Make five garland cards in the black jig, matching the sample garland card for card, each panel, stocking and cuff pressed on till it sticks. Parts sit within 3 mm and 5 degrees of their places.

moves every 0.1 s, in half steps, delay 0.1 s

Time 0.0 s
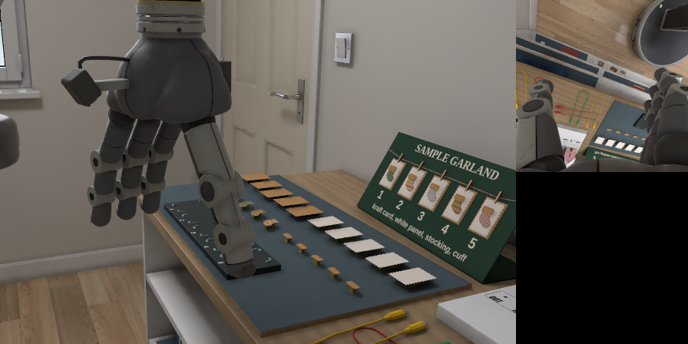C515 R481547375500600500431500572152t500408676i530590678m500590678r470590678e433446456

hold
B501500496
B504500487
B508500473
R500500500 B512500460
R498500498 B515499450
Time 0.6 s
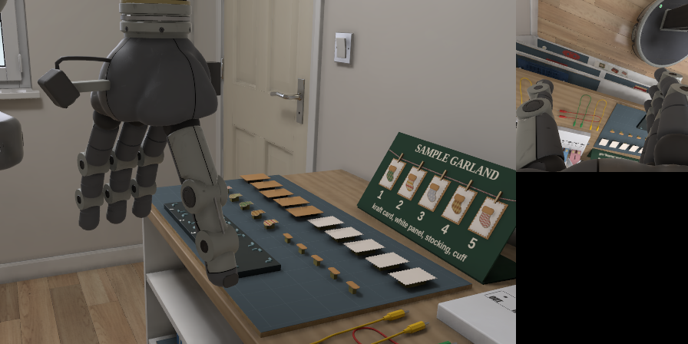C515 R477547370500600500435500576152t500408676i530590678m500590678r470590678e434446454

B517499441
B519499434
R500500500 B521499429
B522498427
B521498427
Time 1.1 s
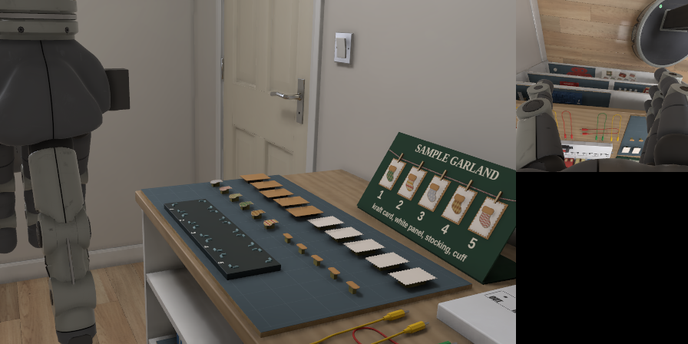C515 R455547347500600500459500591152t500408676i530590678m500590678r470590678e437446439

R498500498 B520499432
B519499438
B517499443
R502500502 B514499453
B510499465
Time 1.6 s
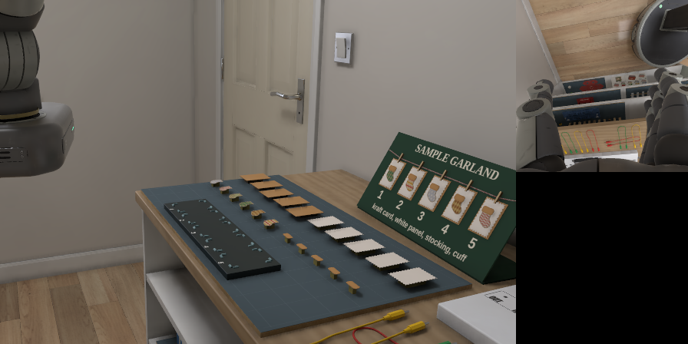C515 R433547334500600500481500598152t500408676i530590678m500590678r470590678e436446427

B507500478
B503500491
R504500502
hold
hold
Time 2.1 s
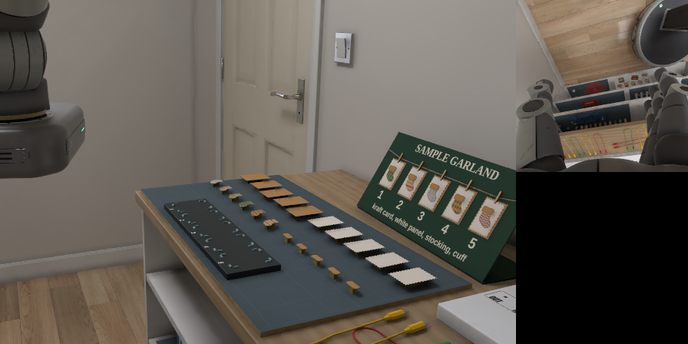C515 R429547332500600500485500599152t500408676i530590678m500590678r470590678e436446425

hold
Ri500505498r500505498
Ri500516492r500516492
Ri500522488r500522488
Ri500523486r500523486
Ri500516489r500516489
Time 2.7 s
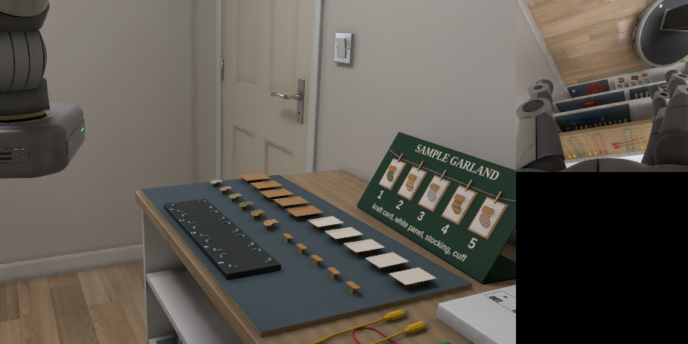C515 R429547332500600500485500599152t500407676i530611668m500590678r470611668e436446425

Ri500513490r500513490
Ri500509493r500509493
hold
R502500502t500504500m500497500
R511500511t500512500m500489500
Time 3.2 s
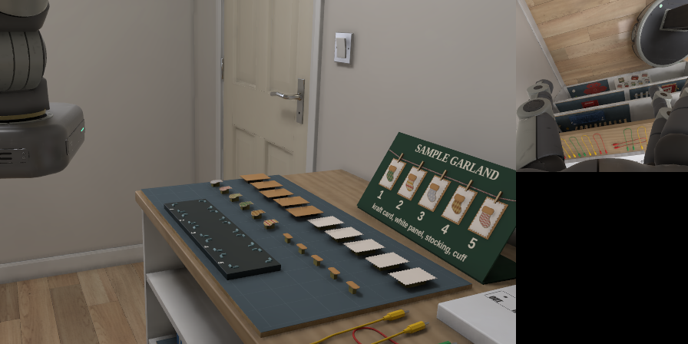C515 R429547332500600500485500599152t500407676i530625657m500590678r470625657e436446425

R526500524m500489500
R551502547500498502500t500510499m500489499
R575502569t500508499m500490499
R590504582500496504500t500507500m500489500
R597504587500496504500t500507500m500488500
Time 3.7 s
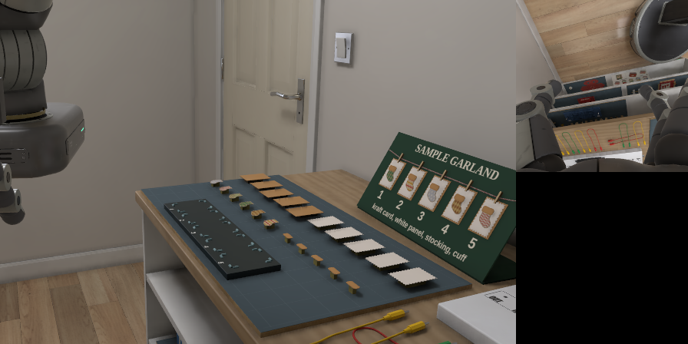C515 R442547345499600500484500599127t500423676i530625657m500572678r470625657e440442434

R599504589500496504500t500507500m500488500e521480568
R599504589t500507500m500488500
R597506591500496502500t500508500m500488500
R597506593500496504500t500508500m500488500
R593506593502496504500t500509500m500488497
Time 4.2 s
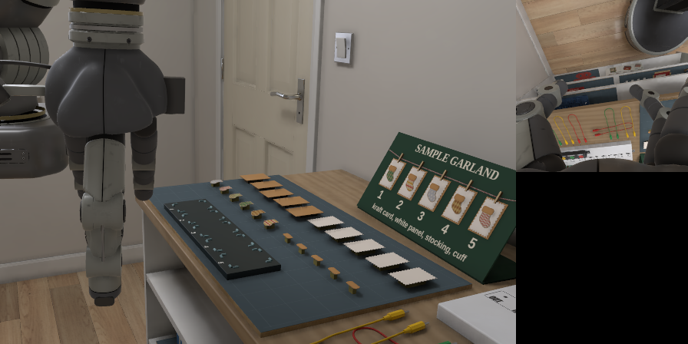C515 R470549370496600499480501598099t500432676i530625657m500555678r470625657e447437454

R587506594502496504500t500509499m500488491
R579506591t500510500m500487486e531508569
R571506588500498502500t500510500m500492488e542520580
R565508590500496502500t500510500e544528586
R566510598500496502500t500510496m500498495e543534594
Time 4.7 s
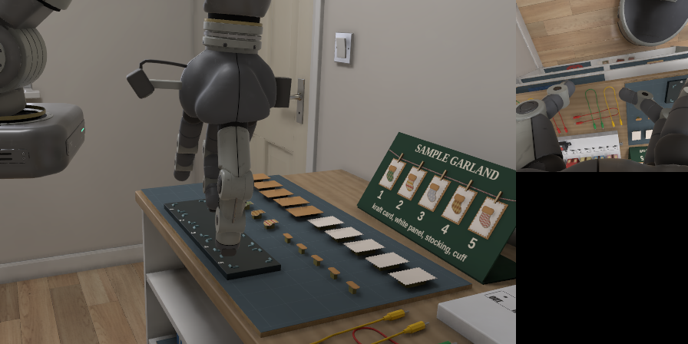C515 R492551395493600499478500597068t500445676i530625657m500536664r470625657e455438473

R567510606500496502500t500512490e540540603
R565510612500496504500t500512486e534546605
R560512617500496504500t500511489m500498499e527552608
R554514619t500509499i500498502m500491497r500498502e517558609
R550514622500496502500t500498501i500499500m500501500r500499500e508564608
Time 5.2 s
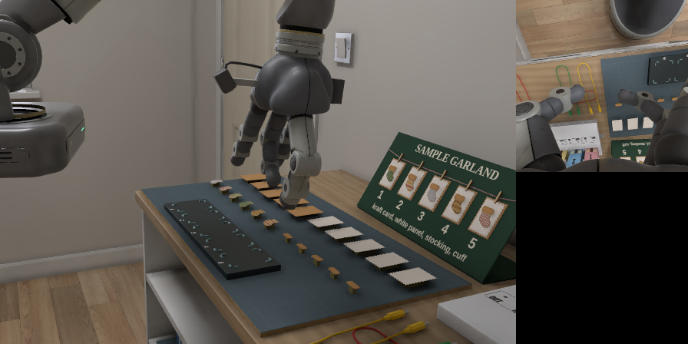C515 R510554426491600498474500597047t500463663i530625657m500534660r470625657e465450503

R546514624500496504500t500499495m500502500e502568604
R540516625502496504500t500498496i500502498m500505501r500502498e496572601
R534516625502496502500t500500495i500503497r500503497e487574596
R530516626500496502500i500503497r500503497e481576590
R524518628500496504500i500505496r500505496e476580585
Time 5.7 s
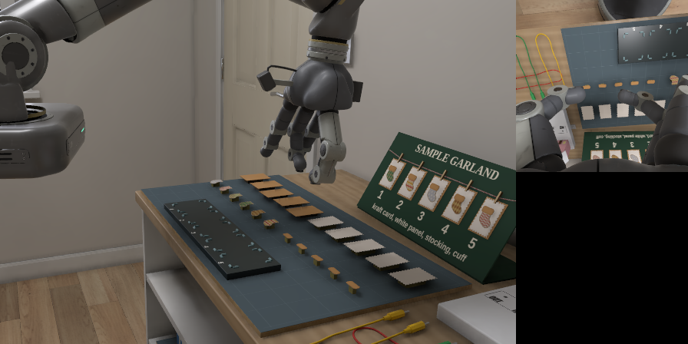C515 R521557462488599497471500596048t500463659i530621661m500534660r470621661e464470533

R519518631e471586579
R514518629502498504500i500505496r500505496e465584572
R508518628500496504500i500504497r500504497e462580562
R502520628500496504500i500502498r500502498e457580556
R496522629e456578548
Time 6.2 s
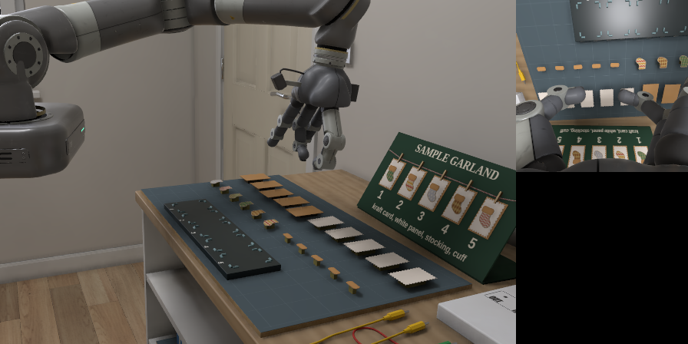C515 R525562498486599495468500595048t500463658i530625657m500534660r470625657e454493555

R490520630502498504500e456574540
R484520628502496504500e455572534
R478522627502496504500e457568530
R474522625502498504500e458566522
R470522623500498504500e458558518
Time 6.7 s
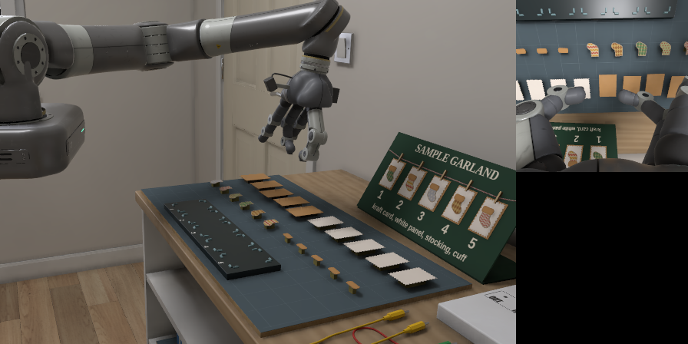C515 R520569539483598494465500594048t500463658i530623659m500534660r470623659e438519568

R468522624500498504500e457552514
R466522624502498504500e465546509
R466520622502498504500e472542505
R467518616502498504500e480534502
R477514577502498502500e490520501
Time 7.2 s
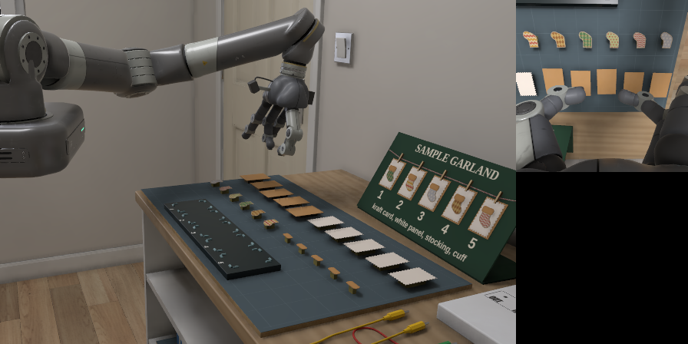C515 R510574574481598493462500593048t500463658i530623659m500534660r470623659e428532570

Re498506500
R502498498504500502500
hold
hold
hold
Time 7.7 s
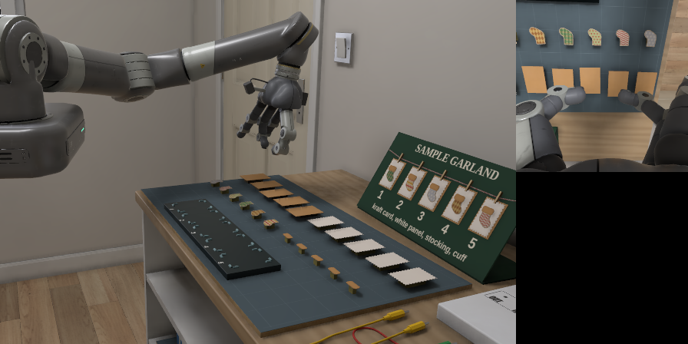C515 R509575577480598494461498592048t500463658i530623659m500534660r470623659e427533570

hold
R504498496
hold
hold
hold
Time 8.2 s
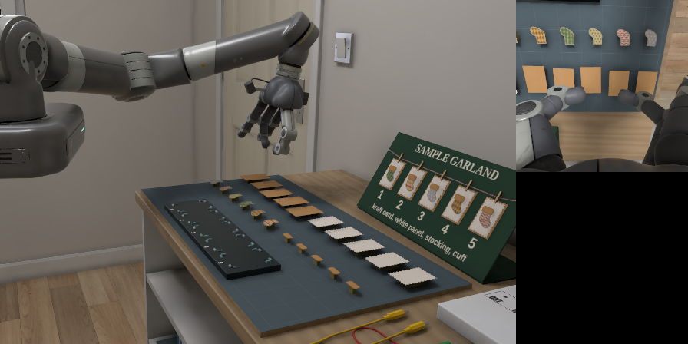C515 R509575577480598494462498592048t500463658i530623659m500534660r470623659e428532570

R500498500504482502500
R500498500508462501500
R500496498510442503500
R500496498515424505500
R500494502519410506500
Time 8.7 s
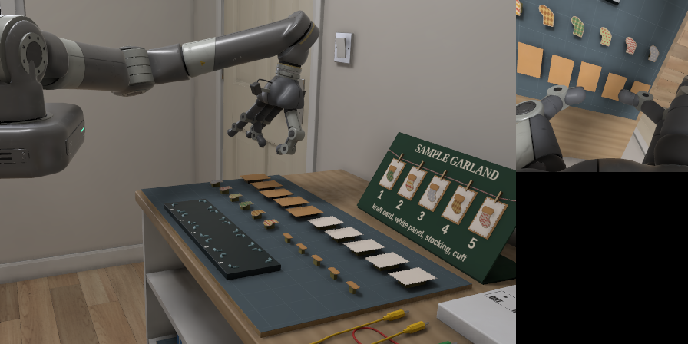C515 R509574576480598494432491573048t500463658i530623659m500534660r470623659e427530571

R498494502519402506500
R497496506519400506500
R497496508521400506500
R497496512521398506500e490452503
R496496517521398506500e492454501
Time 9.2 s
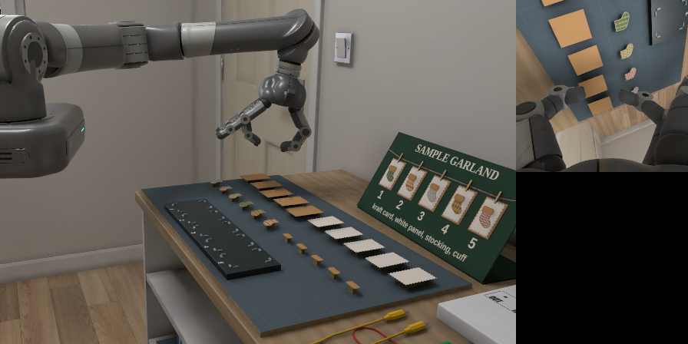C515 R509573578480598494404479483048t500463658i530623659m500534660r470623659e425515573

R494498521521400506500e492450499
R494500523521400506500e494448497
R492500525521398506500e500454496
R493500527521398506500
R493502527521400506500
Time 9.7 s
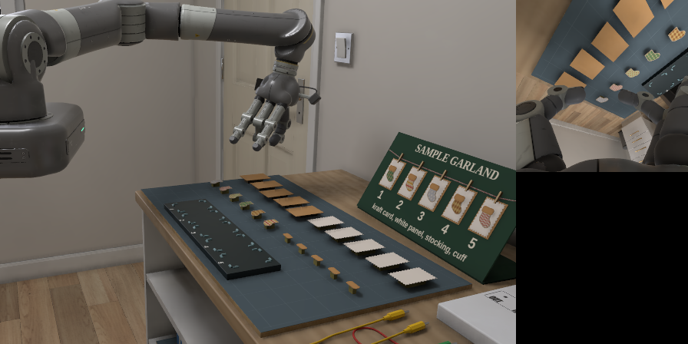C515 R507573584479598493466486407048t500463658i530623659m500534660r470623659e424501572

R493502529521400506500
R493502527521398506500e505462489
R491502529521398506500e507466489
R491502529521400506500e511468489
R493502529523400508500e513472487
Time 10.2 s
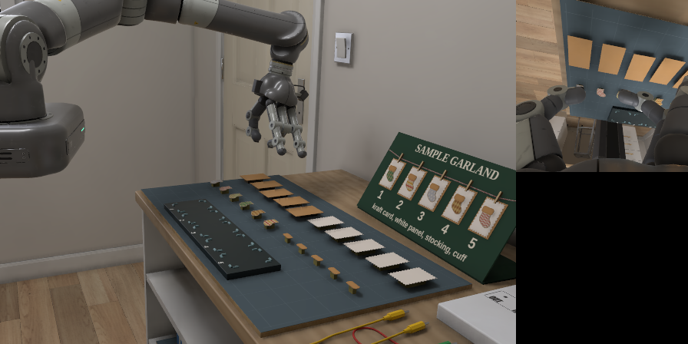C515 R504574593480598493561507421048t500463658i530623659m500534660r470623659e426489569

R493504527523400508500
R492506525521400508500
R492506525521398506500
R494506523523398506500e517480486
R494504519523400508500e517484486
